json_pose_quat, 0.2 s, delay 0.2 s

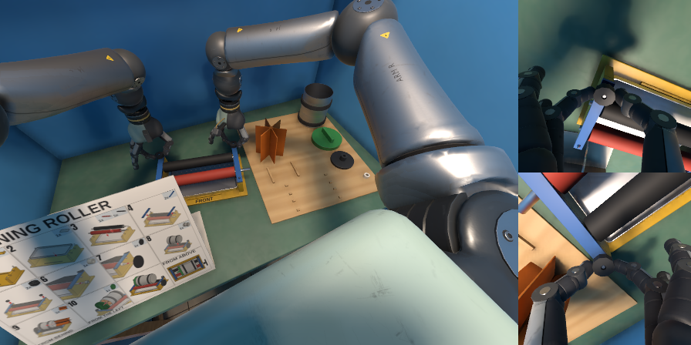R 607 -173 920, 2 4 -100, 72 69 4, 20, tips 0 -22 145, 23 78 145, 0 17 146, -23 78 145. L 672 78 919, 0 6 -100, 4 -100 -6, 21, tips 0 20 144, 23 -78 145, 0 -18 146, -23 -78 145. Base. Head -27 54. Camera 124 -34 1413, 52 -27 -81, -45 -89 0
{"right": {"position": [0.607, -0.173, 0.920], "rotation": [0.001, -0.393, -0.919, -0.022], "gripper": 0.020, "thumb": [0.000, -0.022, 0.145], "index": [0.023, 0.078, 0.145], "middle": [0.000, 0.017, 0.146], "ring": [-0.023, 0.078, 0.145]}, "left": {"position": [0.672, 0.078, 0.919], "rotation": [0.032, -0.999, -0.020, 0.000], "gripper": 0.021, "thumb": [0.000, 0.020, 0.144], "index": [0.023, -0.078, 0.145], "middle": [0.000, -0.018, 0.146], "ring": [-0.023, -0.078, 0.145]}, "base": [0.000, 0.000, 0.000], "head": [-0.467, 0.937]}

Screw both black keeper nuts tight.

{"right": {"position": [0.605, -0.173, 0.920], "rotation": [-0.005, -0.656, -0.754, -0.021], "gripper": 0.006, "thumb": [0.000, -0.008, 0.140], "index": [0.023, 0.078, 0.144], "middle": [0.000, -0.001, 0.139], "ring": [-0.023, 0.077, 0.146]}, "left": {"position": [0.671, 0.078, 0.921], "rotation": [0.027, -0.956, 0.292, -0.008], "gripper": 0.006, "thumb": [0.000, 0.009, 0.140], "index": [0.023, -0.079, 0.144], "middle": [0.000, -0.001, 0.139]}}
